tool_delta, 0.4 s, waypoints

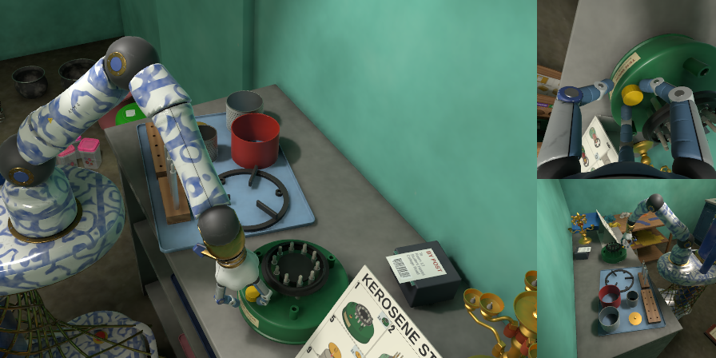R -6 970 698, 21 97 12, 85 -24 48, 42, tips 0 -29 147, 25 15 147, -25 15 146. Base. Camera 1052, 3 68 74, 100 -4 0

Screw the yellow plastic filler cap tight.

R494501500500514444490t500506500i496498500m504498500 B500500500
